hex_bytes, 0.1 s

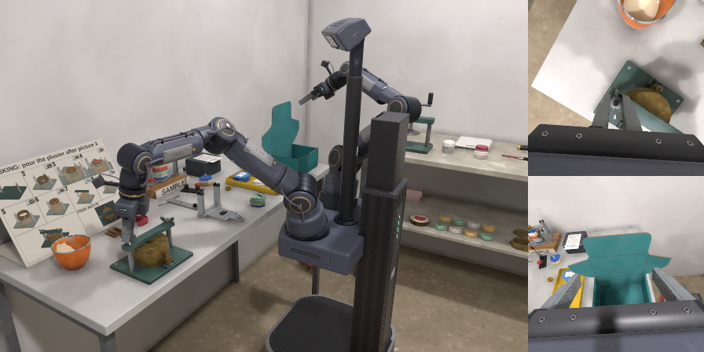R 187 343 1835, -70 57 42, 52 0 85, 110. L -372 554 1022, -21 98 2, 6 -1 100, 16. Base. Camera 677, 0 35 94, 100 1 0

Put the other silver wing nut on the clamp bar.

8008008008008008000007F97FE81D7D67F38D6EEA800800800
